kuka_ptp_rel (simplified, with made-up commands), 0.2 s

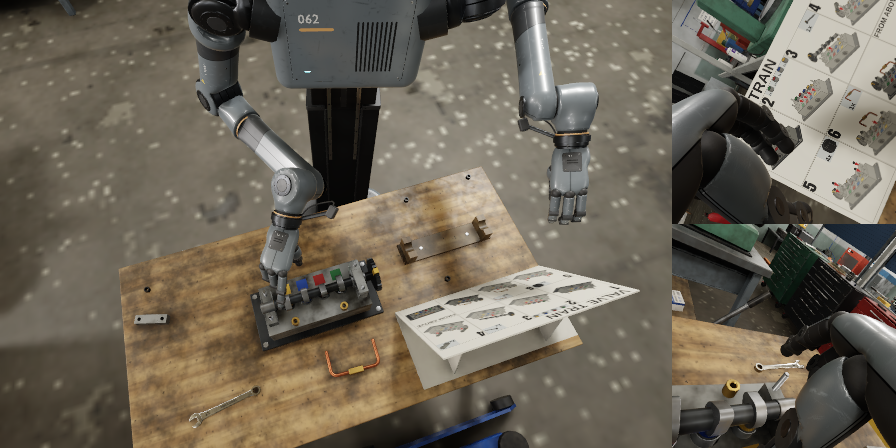R joints -14 21 -42 116 -42 -66 75, 457 -135 973, 30 0 -95, 89 -37 28, 71, tips 17 -13 122, 29 105 124, 6 44 74, -13 41 66. L joints -62 41 22 141 36 -31 -6, 318 458 1054, 25 24 -94, -96 21 -20, 46, tips 17 -16 123, 26 -78 124, 6 -78 125, -15 -78 121. Torso joints 829. Base. Camera 720 -25 1819, -43 0 -90, 1 100 0

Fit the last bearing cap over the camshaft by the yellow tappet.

R: PTP_REL {A1 -2.23, A2 -0.09, A3 5.34, A4 -0.65, A5 -1.30, A6 0.40, A7 7.80}
R: GRIP(70.9)
L: PTP_REL {A1 0.03, A2 0.10, A3 0.05, A4 -0.08, A5 0.13, A6 0.02, A7 0.00}
L: GRIP(46.5)
